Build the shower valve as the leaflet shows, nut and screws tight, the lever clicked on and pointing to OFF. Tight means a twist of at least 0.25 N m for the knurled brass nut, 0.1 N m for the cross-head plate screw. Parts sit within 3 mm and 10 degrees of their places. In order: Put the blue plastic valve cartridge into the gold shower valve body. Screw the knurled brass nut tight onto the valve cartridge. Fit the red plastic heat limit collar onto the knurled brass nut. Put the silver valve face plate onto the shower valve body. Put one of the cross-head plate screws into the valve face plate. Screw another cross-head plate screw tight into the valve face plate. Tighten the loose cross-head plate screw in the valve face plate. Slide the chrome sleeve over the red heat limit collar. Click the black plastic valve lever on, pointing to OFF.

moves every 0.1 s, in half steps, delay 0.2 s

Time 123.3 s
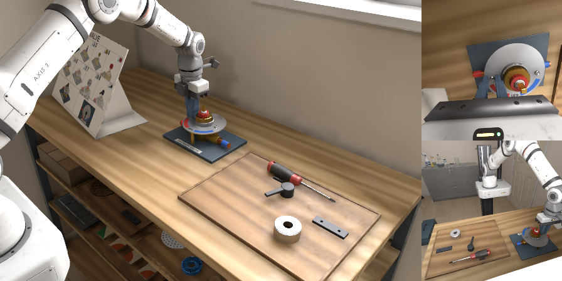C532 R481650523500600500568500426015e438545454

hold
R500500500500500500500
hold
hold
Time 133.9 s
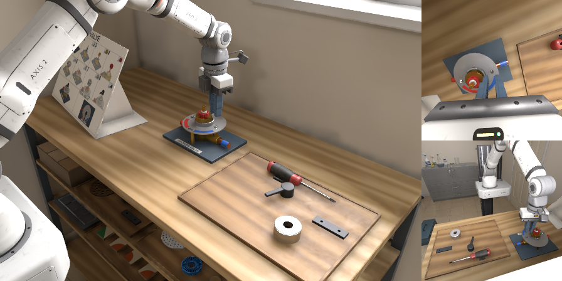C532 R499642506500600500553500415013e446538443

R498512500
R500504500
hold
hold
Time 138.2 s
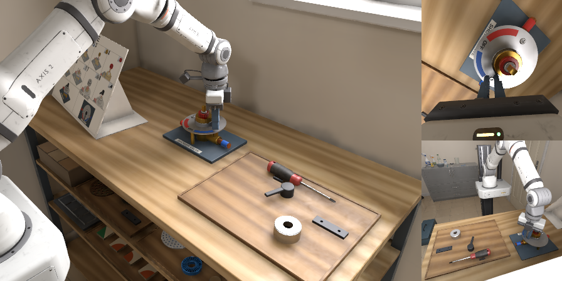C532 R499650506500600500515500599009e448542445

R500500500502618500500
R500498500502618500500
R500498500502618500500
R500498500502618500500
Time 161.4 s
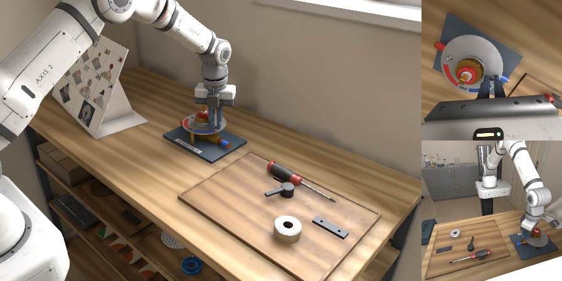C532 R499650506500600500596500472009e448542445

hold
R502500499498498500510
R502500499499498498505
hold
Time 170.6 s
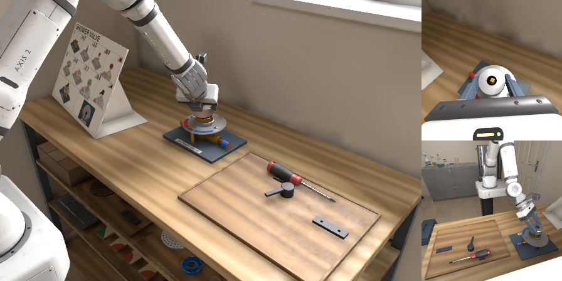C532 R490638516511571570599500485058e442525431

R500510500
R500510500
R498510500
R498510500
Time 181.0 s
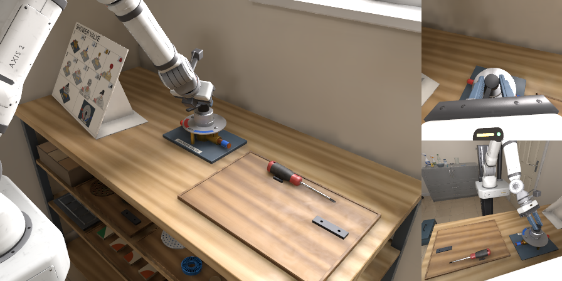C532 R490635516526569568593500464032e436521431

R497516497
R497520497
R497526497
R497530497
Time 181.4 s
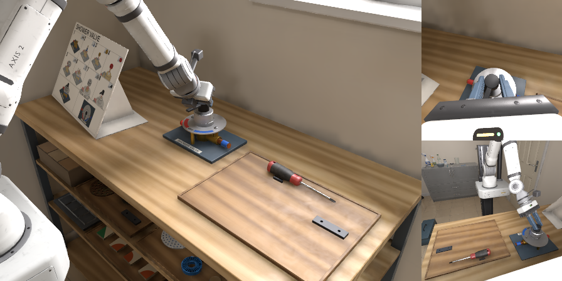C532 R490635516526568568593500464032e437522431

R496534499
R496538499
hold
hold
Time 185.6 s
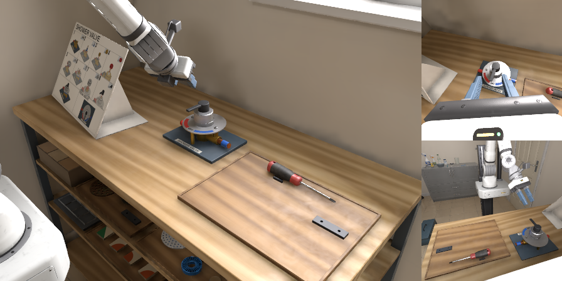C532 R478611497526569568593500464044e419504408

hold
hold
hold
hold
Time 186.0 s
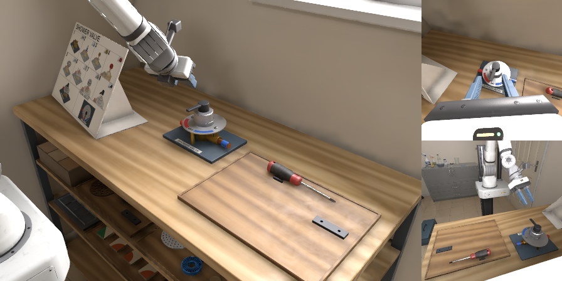C532 R478611497526569568593500464044e419504408

hold
hold
hold
hold
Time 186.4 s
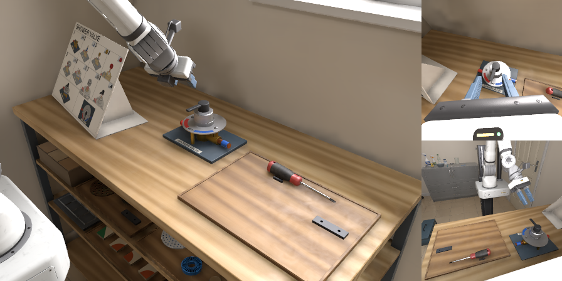C532 R478611497526569568593500464044e419504408

done
